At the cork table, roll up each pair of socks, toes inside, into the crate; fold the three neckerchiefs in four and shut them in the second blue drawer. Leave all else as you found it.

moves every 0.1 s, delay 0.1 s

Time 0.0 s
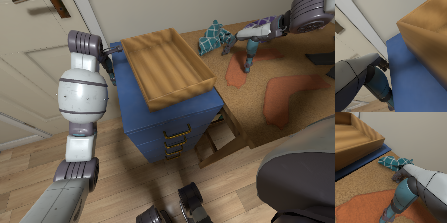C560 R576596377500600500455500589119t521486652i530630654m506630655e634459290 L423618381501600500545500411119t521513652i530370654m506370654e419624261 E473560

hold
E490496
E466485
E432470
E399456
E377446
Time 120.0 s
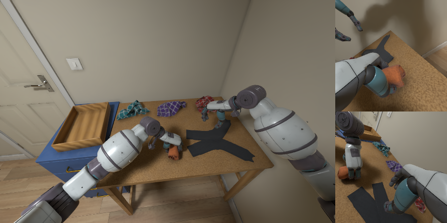C541 R558628376500600500435500576055t521520653i530596655m506596654e633617270 L506669357501600500401501488021t522462653i530422655m506421655e399633280 E494541

L494468501500497501500
L491468502500496501500
L489471502499494501500
L486476502499492500500
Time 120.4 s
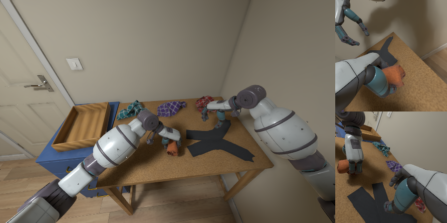C541 R558628376500600500435500576055t521520653i530596655m506596654e633617270 L503658358500600501401500484020t522462653i530422655m506421655e396630283 E494541

L484477503500491500500
L481478504500490500500
L479478505500490500500
L475479506500490500500
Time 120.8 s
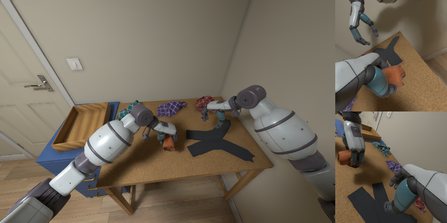C541 R558628376500600500435500576055t521520653i530596655m506596654e633617270 L497648358500600500404500472020t522462653i530422655m506421655e391627282 E494541

L473480506500490500500
L470482507500490500500
L468484508500490500500
L465486509500490501500
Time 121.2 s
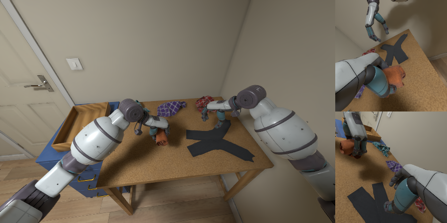C541 R558628376500600500435500576055t521520653i530596655m506596654e633617270 L486640361500600500409500458020t521462653i530422655m506421655e384625280 E494541

L464487509500490501500
L461489510500490500500
L458491510500490500500
L462494509500492500500
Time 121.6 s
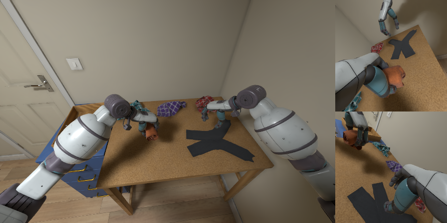C541 R558628376500600500435500576055t521520653i530596655m506596654e633617270 L471635365500600500416500446020t521462653i530422655m506421655e376621276 E494541

L470497507500494500500
L483500504500496500500
L493500502500498501500
hold
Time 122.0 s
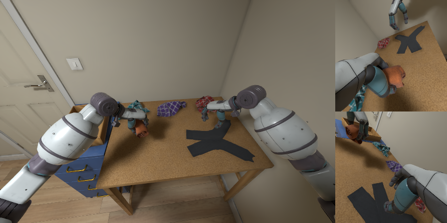C541 R558628376500600500435500576055t521520653i530596655m506596654e634617270 L459633368500600500422500438020t521462653i530422655m506421655e370618272 E494541

hold
L500500500
hold
hold
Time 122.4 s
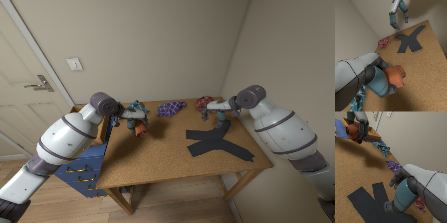C541 R558628376500600500435500576055t521520653i530596655m506596654e633617270 L459633368499600500422499438020t521462653i530422655m506421655e370618272 E494541

hold
L499500501
L492499504500498500500
L482499508500495500500
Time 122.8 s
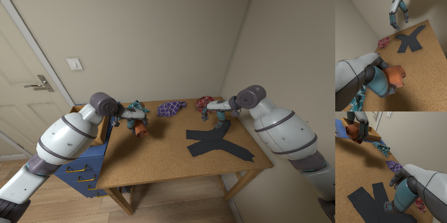C541 R558628376500600500435500576055t521520653i530596655m506596654e633617270 L458633368499600500422499438020t521462653i530422655m506421655e370618272 E494541

L473499511500492500500i500499500
L467499514500490500500t500501500
L464498516500489500500i500498500m500499500
L464499517500489500500t500501500i500499500m499500500
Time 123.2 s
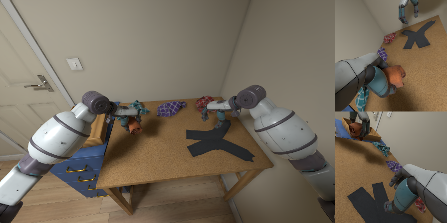C541 R558628376500600500435500576055t521520653i530596655m506596654e633617270 L447633373500600500430499429022t521463653i530421655m506421655e367616270 E494541

L464499516500490500500
L465499516501490500500i500501500
L466499516501490500500
L465499516501489501500
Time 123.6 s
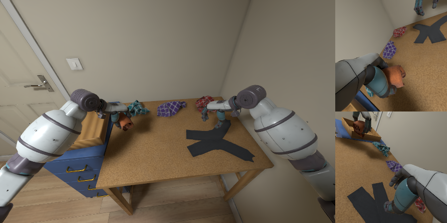C541 R558628376500600500435500576055t521520653i530596655m506596654e633617270 L433632380501600500441500420023t521464654i530420655m505420655e363614267 E494541

L465499517500489501500
L466499517500489501500t500498500
L466499517500490500500t500498499
L466499516501490500500i500502499m501501499
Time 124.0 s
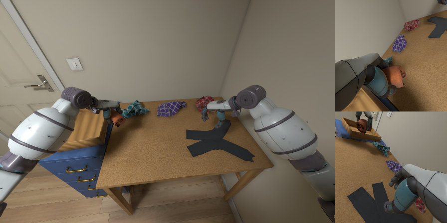C541 R558628376500600500435500576055t521520653i530596655m506596654e633617270 L419632387500600499454499411023t521463654i530421655m505420655e361612267 E494541

L466500516501490500500t501498499
L467500517501489501500t500499500m500502500
L467499517500489501500t501497500i500502500m500501500
L467500517500489501500t501494498i500504499m500502499
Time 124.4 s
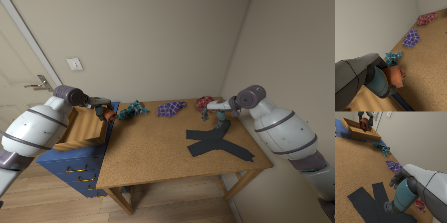C541 R558628376500600500435500576055t521520653i530596655m506596654e633617271 L405632394500600500467500406020t521463653i530422654m506421655e360610267 E494541

L467500517500490501500t501489497i500507498m500504498
L467500517501490501500
L467499517501490500500
L467500516501489500500m500502500
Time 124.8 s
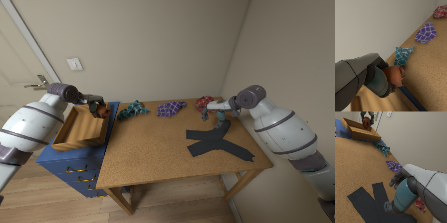C541 R558628376500600500435500576055t521520653i530596655m506596654e633617270 L391632401500600500481500402013t521458652i530426653m506423653e359608269 E494541

L468500517500489501500
L468500518500490501500t501495499
L467501519501491501500t501496499
L464504520501492501500i500503500
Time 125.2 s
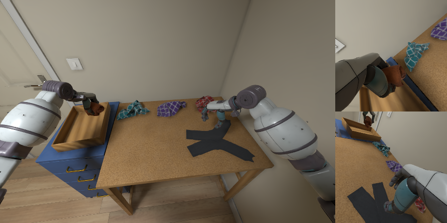C541 R558628376500600500435500576055t521520653i530596655m506596654e633617270 L378632408501600499495499400013t521458652i530426653m506423654e360606273 E494541

L462507521501492501500t501497500i500502500m500501500
L461510522500492501500t501498500
L462513522500492501500
L465515521501493501500t501498500i500501500
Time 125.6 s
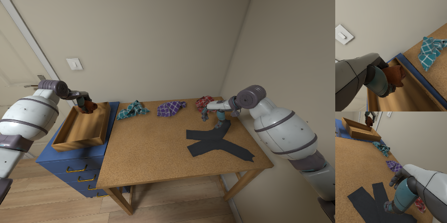C541 R558628376500600500435500576055t521520653i530596655m506596654e633617271 L363635417501600499507499400014t521459652i530426654m506423654e362603279 E494541

L470517518501492501500t501499500
L476518514501492501500t501500500i499500500
L485521510501494501500
L491524506501496501500t501500500m500501500
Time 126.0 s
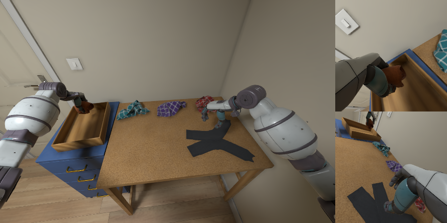C541 R558628376500600500435500576055t521520653i530596655m506596654e633617270 L351642424501600499517499401016t521460653i530425654m506423654e366601285 E494541

L497530503
L499535501
L499532500
L499524500i501500500
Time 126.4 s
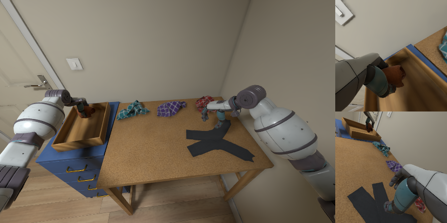C541 R558628376500600500435500576055t521520653i530596655m506596654e633617270 L350655425501600500520500402016t521461653i529425654m506423654e370604287 E494541

L500513500t501500500
hold
hold
Lt500499500
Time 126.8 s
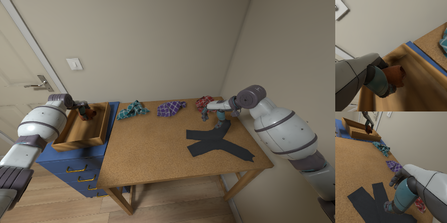C541 R558628376500600500435500576055t521520653i530596655m506596654e633617270 L350659425500600500520500402017t521462653i530424654m506423654e371606287 E494541

hold
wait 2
L501501499500499500500
L501503498
L501505497
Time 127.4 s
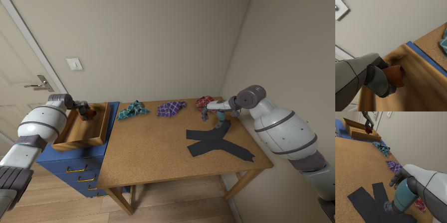C541 R558628376500600500435500576055t521520653i530596655m506596654e633617270 L350660425500600500520500402018t521462653i530424654m506423654e371606287 E494541

L500505497
L501505497
L501505497
L501506496
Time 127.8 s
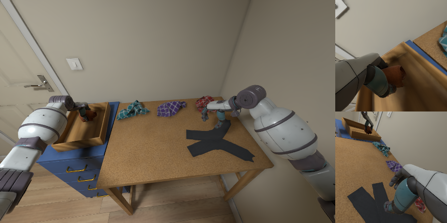C541 R558628376500600500435500576055t521520653i530596655m506596654e633617270 L350662424500600500520500402018t521462653i530424654m506423654e371607285 E494541

L501505496
L501505497
L501504498
L501506497
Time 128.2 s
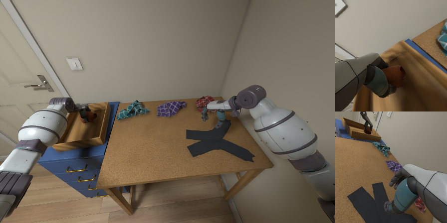C541 R558628376500600500435500576055t521520653i530596655m506596654e633617270 L350664423500600500520500402018t521462653i530424654m506423654e371608284 E494541

L501506497
L500505496
L500505497
L501505497
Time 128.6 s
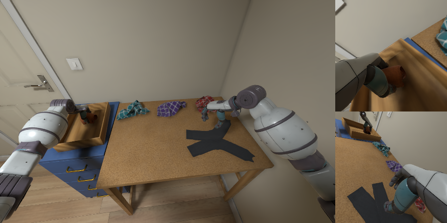C541 R558628376500600500435500576055t521520653i530596655m506596654e633617270 L351666421500600500520500402018t521462653i530424654m506423654e370610282 E494541

L501504498
hold
hold
hold
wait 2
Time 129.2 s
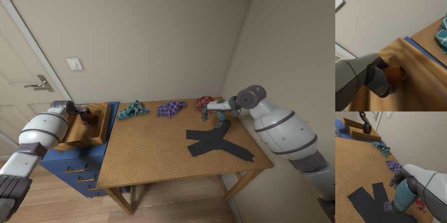C541 R558628376500600500435500576055t521520653i530596655m506596654e633617270 L351667421500600500520500402018t521462653i530424654m506423654e370610281 E494541

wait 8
Lt501500500i500499500m500499500
Lt500502500i500496500m500496500
Lt500504500i500494500m500495500
Lm500496500
Lt500503500
hold
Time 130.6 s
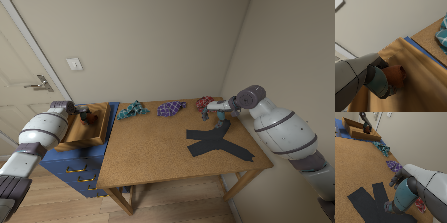C541 R558628376500600500435500576055t521520653i530596655m506596654e633617270 L351667420500600500520500402027t521466653i530418654m506418655e370610281 E494541

Lt500504500i499496500m500496500
Lt501504500i499495500m500495500
hold
Li500498500
Lt500501500
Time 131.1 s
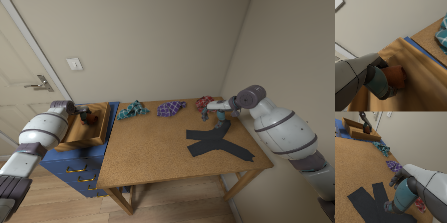C541 R558628376500600500435500576055t521520653i530596655m506596654e633617270 L351667421500600500520500402036t521470653i529414654m505414655e370610281 E494541

Lt500501500
Lt500505500i500496500m500496500
Lt500505500i500495500m500495500
hold
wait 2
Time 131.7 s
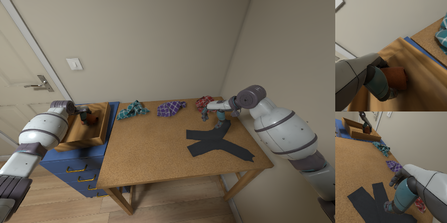C541 R558628376500600500435500576055t521520653i530596655m506596654e633617270 L351667421500600500520500402046t521475653i530409654m505409655e370610281 E494541

Lt500501500
Lt500504500i500496500m500496500
Lt500505500i500495500m500495500
L500501500
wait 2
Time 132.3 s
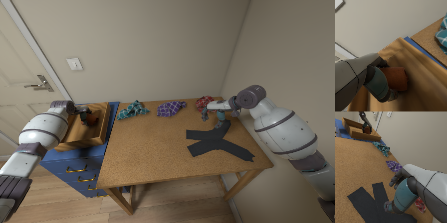C541 R558628376500600500435500576055t521520653i530596655m506596654e633617270 L351667421500600500520500402055t521480653i530404655m505404655e370610281 E494541

Lt500501500
Lt500504500i500496500m500496500
Lt500506500i500495500m500495500
Lt500505500
hold
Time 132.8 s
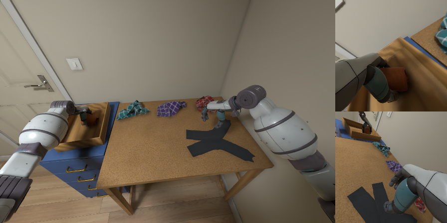C541 R558628376500600500435500576055t521520653i530596655m506596654e633617270 L351668421500600500520500402062t521483653i530401655m505400655e370611281 E494541

hold
Li500499500
Lt500504500i500496500m500496500
Lt500505500i500495500m500495500
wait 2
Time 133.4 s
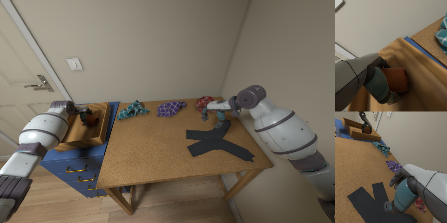C541 R558628376500600500435500576055t521520653i530596655m506596654e633617270 L351668420500600500520500402073t521488653i530396655m505395655e370611281 E494541

hold
Lt500501500i500499500m501499500
Lt500505500i500495500m501495500
Lm500495500
Li500496500
hold
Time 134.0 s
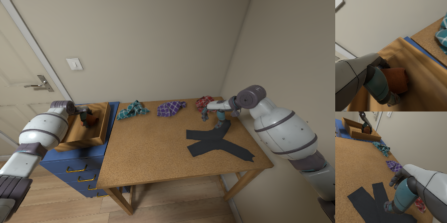C541 R558628376500600500435500576055t521520653i530596655m506596654e633617270 L351668421500600500520500402083t521494653i530390655m506390655e370611281 E494541

hold
Lt501502500i500498500m500498500
Lt501506500i500495500m500495500
Li500495500
Lt500504500
hold
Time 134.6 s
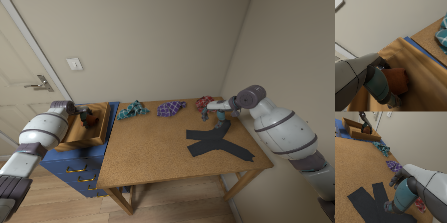C541 R558628376500600500435500576055t521520653i530596655m506596654e633617270 L351668421500600500520500402096t522501653i530384655m505384655e370611281 E494541

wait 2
L500488500t500501500i500499500m500498500
L500474500t500502500i500498500m500497500e491491498
L499461500500501501500i500498500
L501458498t500499500i500501500m500501500
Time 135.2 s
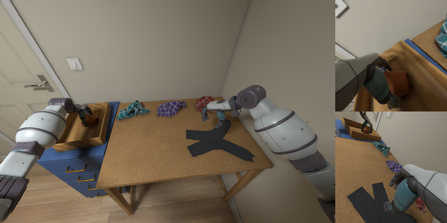C541 R558628376500600500435500576055t521520653i530596655m506596654e633617270 L351661420500600500520500402100t521502653i530382655m505382655e369609281 E494541

L510459496500502500500t500496500i500503500
L518460494500504499500t500499500i500501500m500501500
L530462491499505499500t500497500i500502500m500503500
L539465488499505500500t500496500i500503500m500502499
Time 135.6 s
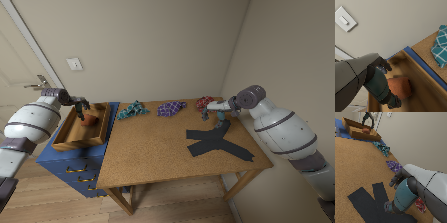C541 R558628376500600500435500576055t521520653i530596655m506596654e633617270 L355644419499600501516501401096t522500653i530384655m505383655e365606279 E494541

L544472485499504500500t500488501i500509501m500504500
L545480484499504500500t500499500i500502500m500502500
L543488484499504499500t500499500i500503500m500504500
L542494485500504499500t500500499m500501500
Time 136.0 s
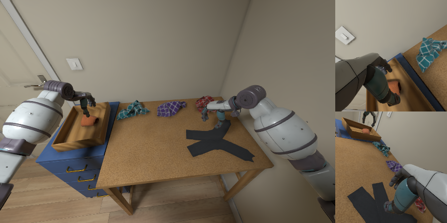C541 R558628376500600500435500576055t521520653i530596655m506596654e633617271 L373633413498600500511500401085t522494654i530389655m506387655e363606276 E494541

L541498484500504499500t500490500i500506500m500504500e499506492
L542498484499505499500t500500499i500501500m500502500
L541498483499504499500t500499500i500504500m500505500
L542499482499504499500t500498500i500504500m500505500
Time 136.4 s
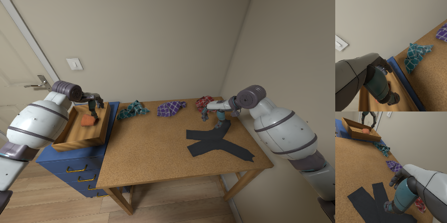C541 R558628376500600500435500576055t521520653i530596655m506596654e633617271 L389632406499600500505500400079t522490653i530393655m506390654e362609273 E494541

L543499481499504500500i500504500m500505500
L544498481500504500500i500504500m500505500
L545499480500504499500t500496500i500504500m500505500
L545499479499504499500i500505500m500505500
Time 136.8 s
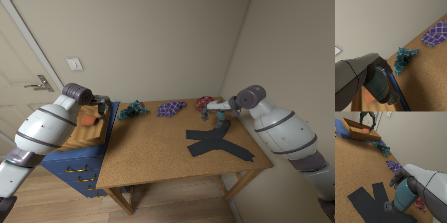C541 R558628376500600500435500576055t521520653i530596655m506596654e633617270 L407631398499600501500501400071t522487654i530397655m506396654e364613271 E494541

L545499478499504499500t500497500i500505500m500505500
L546499478499504500500t500497500i500505500m500505500
L547500477500504500500t500496500i500505500m500505500
L546500477500504500500i500505500m500505500
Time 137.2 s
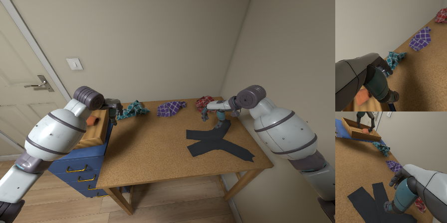C541 R558628376500600500435500576055t521520653i530596655m506596654e633617271 L425631389499600500494500400061t522484653i530403655m506402655e368617270 E494541

L538500481499503499500t500496500m500504500
L528500487499502499500t500496500
L514500494t499500500
Lt500496499i500503499m500502499
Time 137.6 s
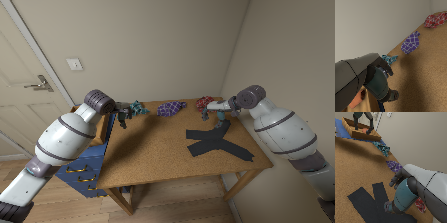C541 R558628376500600500435500576055t521520653i530596655m506596654e633617271 L439631382499600500490500400052t522479653i530407655m506407654e372621271 E494541

Lt500499500i500500499m501500500
Lt500498500i500499500m500499500
Lt500499500m500499500
Re490510500
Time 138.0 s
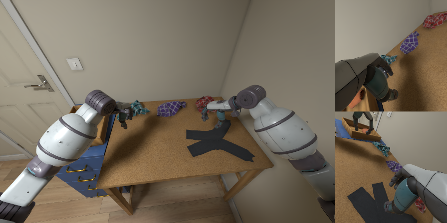C541 R558628376500600500435500576055t521520653i530596655m506596654e633617270 L440631381500600500490500400050t522478653i530407654m506407654e372621271 E494541

Re480521500
Re473527501
Re471527502
Re470525503 L500499500
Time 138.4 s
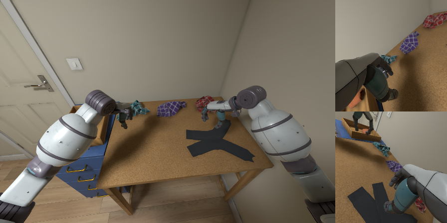C541 R558628376500600500435500576055t521520653i530596655m506596654e627624270 L440631381500600500490500400050t522477653i530407655m506407654e372621271 E494541

Re469523503
Re468522503
Re467521503
Re471517503
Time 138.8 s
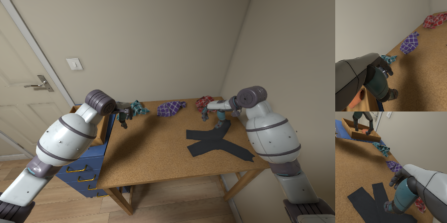C541 R558628376499600500435499576055t521520653i530596655m506596654e614634271 L440630381500600500490500400050t522477653i530407655m506407654e372621271 E494541

hold
R500500500
hold
hold
